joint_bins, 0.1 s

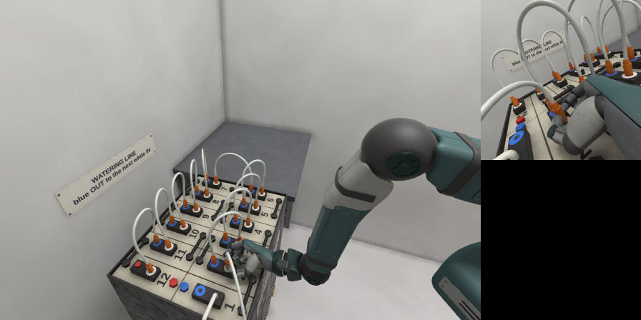R joints -62 72 104 -70 72, 322 571 891, -17 91 -38, 97 21 8, 1, tips 20 36 106, 18 58 109, 7 45 63. Torso joints 745. Base. Camera -50 584 1479, 83 -13 -54, -16 -99 -1

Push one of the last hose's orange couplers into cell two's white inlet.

128 129 127 128 128 1 128 128 128 128 128 128 128 128 128 128 128 128 128
